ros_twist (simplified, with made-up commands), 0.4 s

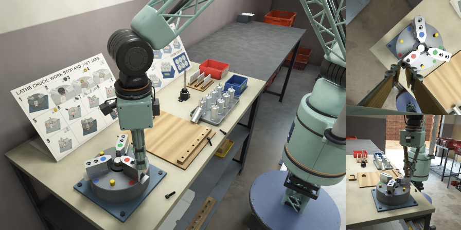R 467 748 155, 0 0 -100, 67 -74 0, 18. Base. Camera 94 1133 701, 45 -67 -58, -83 -56 1

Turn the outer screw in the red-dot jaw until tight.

twist: {linear: {x: -0.001, y: -0.001, z: -0.004}, angular: {x: 0.00, y: 0.00, z: -0.01}}
gripper: {position: 0.007}
cmd_vel: {linear: {x: 0.000, y: 0.000}, angular: {z: 0.000}}
